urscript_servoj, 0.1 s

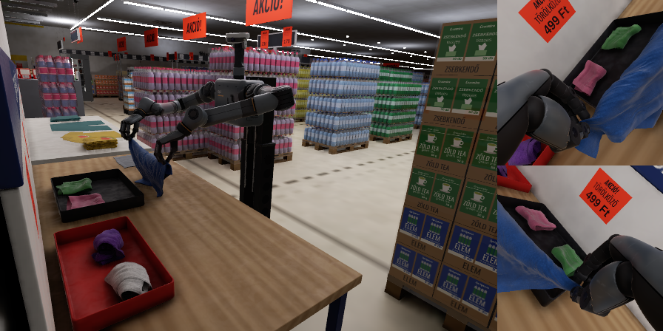R joints 22 66 -32 120 44 -46 30, 598 -208 203, 21 10 -97, 88 42 23, 0, tips 18 43 122, 24 57 124, 6 56 124, -13 52 121. L joints 48 88 -63 117 64 -34 31, 595 270 201, 9 -4 -100, -91 41 -10, 0, tips 17 -42 121, 25 -59 124, 6 -57 124, -13 -54 121. Torso joints 704. Base. Camera 1033 1366 537, -59 -75 -29, -79 61 4
servoj([0.3844, 1.1586, -0.5619, 2.0945, 0.7735, -0.8060, 0.5253]) # right
rq_move(255) # right
set_thumb([0.018, 0.043, 0.122]) # right
set_index([0.024, 0.057, 0.124]) # right
set_middle([0.006, 0.056, 0.124]) # right
set_ring([-0.013, 0.052, 0.121]) # right
servoj([0.8424, 1.5281, -1.0924, 2.0478, 1.1171, -0.5916, 0.5494]) # left
rq_move(255) # left
set_thumb([0.017, -0.042, 0.121]) # left
set_index([0.025, -0.059, 0.124]) # left
set_middle([0.006, -0.057, 0.124]) # left
set_ring([-0.013, -0.054, 0.121]) # left
set_torso([0.704])
set_base([0.000, 0.000, 0.0000])

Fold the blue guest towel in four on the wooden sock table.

servoj([0.3764, 1.1353, -0.5894, 2.0684, 0.7548, -0.7993, 0.5162]) # right
set_thumb([0.019, 0.052, 0.118]) # right
set_index([0.023, 0.049, 0.121]) # right
set_middle([0.006, 0.054, 0.123]) # right
set_ring([-0.013, 0.053, 0.121]) # right
servoj([0.8212, 1.4950, -1.1075, 2.0247, 1.0816, -0.5914, 0.5554]) # left
set_thumb([0.019, -0.050, 0.118]) # left
set_index([0.024, -0.052, 0.122]) # left
set_middle([0.006, -0.055, 0.123]) # left
set_base([0.000, 0.000, -0.0002])
